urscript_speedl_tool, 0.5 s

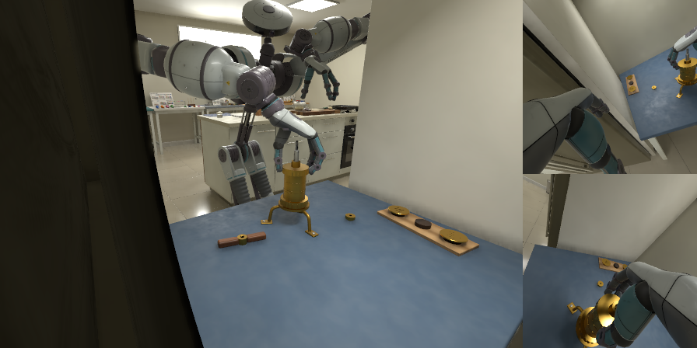R 103 219 705, -1 100 0, 100 1 -5, 67, tips 20 11 153, 37 95 155, 10 100 155. L 242 38 1156, 0 100 0, -72 0 69, 119, tips 21 13 152, 30 -130 154, 6 -130 154. Base. Camera 398, 0 33 95, 100 -1 0

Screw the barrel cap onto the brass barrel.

speedl(in_tool([0.001, 0.001, -0.057, 0.00, 0.00, 0.00]), a=5) # right
rq_move(94) # right
set_thumb([-0.002, -0.019, 0.000]) # right
set_index([0.001, 0.017, 0.001]) # right
set_middle([0.000, 0.020, 0.001]) # right
speedl(in_tool([0.000, 0.000, 0.000, 0.00, 0.00, 0.00]), a=5) # left
rq_move(0) # left
set_thumb([0.000, 0.000, 0.000]) # left
set_index([0.000, 0.000, 0.000]) # left
set_middle([0.000, 0.000, 0.000]) # left
set_base([0.000, 0.000, -0.002])
